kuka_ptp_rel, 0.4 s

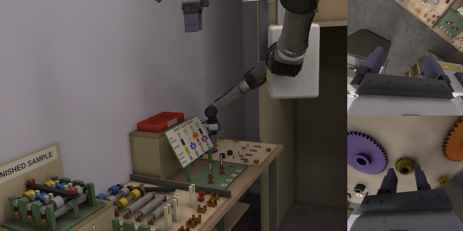R joints 20 62 -51 64 75 -55 -19, 386 -602 42, 0 0 -100, 26 -97 0, 42. L joints 12 125 12 104 130 -103 19, 327 461 729, 0 0 -100, 0 -100 0, 94. Torso joints 499. Base. Camera 173 1678 756, 18 -95 -23, -98 -17 -7

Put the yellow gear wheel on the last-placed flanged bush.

R: PTP_REL {A1 0.89, A2 -1.77, A3 -1.60, A4 -3.34, A5 0.72, A6 1.47, A7 -1.66}
L: PTP_REL {A1 0.01, A2 -0.02, A3 -0.01, A4 0.07, A5 0.01, A6 0.05, A7 0.05}
